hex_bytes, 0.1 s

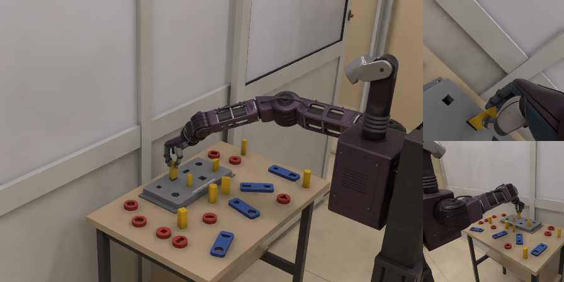R -81 967 1772, -3 100 5, -80 -5 59, 10, tips 13 26 105, 20 49 106, 5 47 106, -9 36 47, -18 35 43. Base. Camera 1051, 2 44 90, 100 -5 0

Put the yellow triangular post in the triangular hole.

7FF7FC82C800800800FFF800800800800800800800800800800800800800800800800800800
